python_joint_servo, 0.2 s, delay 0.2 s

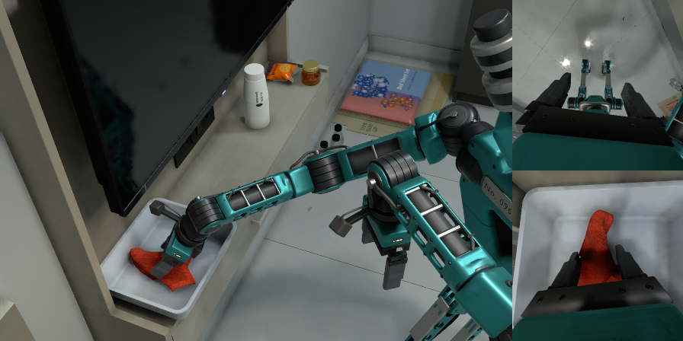R joints 64 23 -41 49 21 -74 -133, 703 -349 839, 49 -32 -81, -55 -84 0, 64. L joints 116 15 -83 95 117 -100 -104, 363 -1 1075, 0 -1 -100, -14 -99 1, 93. Torso joints 120. Camera 766 567 1946, -23 -69 -69, -93 36 -5
right.servo_j([1.111, 0.397, -0.720, 0.863, 0.372, -1.294, -2.318])
right.gripper.move(0.064)
left.servo_j([2.029, 0.261, -1.452, 1.664, 2.041, -1.745, -1.812])
left.gripper.move(0.093)
torso.move(0.120)

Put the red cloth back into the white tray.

right.servo_j([1.032, 0.499, -0.696, 1.310, 0.299, -1.534, -2.203])
right.gripper.move(0.080)
